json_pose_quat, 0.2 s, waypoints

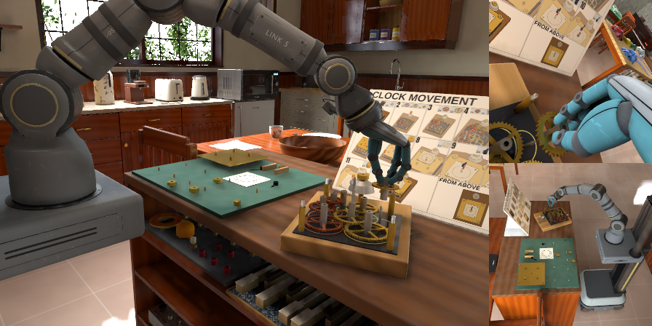R 525 -365 128, 3 -3 -100, 74 -68 4, 4, tips 12 30 104, 21 46 106, 5 46 105. Base. Camera -98 -657 323, 65 71 -26, 74 -67 1
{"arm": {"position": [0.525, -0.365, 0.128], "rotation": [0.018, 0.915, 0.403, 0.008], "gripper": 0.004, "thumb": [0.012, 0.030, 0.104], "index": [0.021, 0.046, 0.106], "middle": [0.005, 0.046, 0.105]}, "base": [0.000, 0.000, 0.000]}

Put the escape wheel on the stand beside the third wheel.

{"arm": {"position": [0.525, -0.365, 0.123], "rotation": [0.020, 0.915, 0.402, 0.008], "gripper": 0.000, "thumb": [0.014, 0.038, 0.102], "index": [0.019, 0.040, 0.103], "middle": [0.005, 0.043, 0.103]}}
